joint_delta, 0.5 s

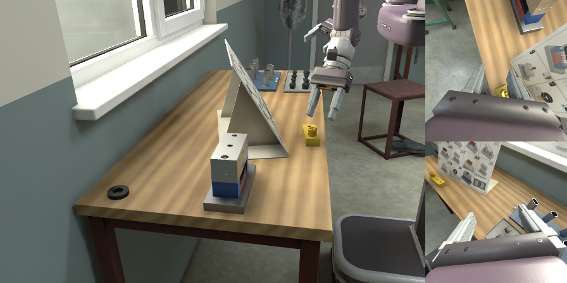R joints 51 34 46 115 -84 -65 144, 348 -223 201, 68 59 -44, 73 -62 30, 94. L joints 16 14 73 95 -132 37 3, 327 368 119, 23 53 -81, 91 -41 0, 50. Torso joints 844. Base. Camera 350 1331 471, 26 -87 -41, -96 -26 -6

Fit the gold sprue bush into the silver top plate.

R500500500500499500500500 L346563549436532570564500 B500500500
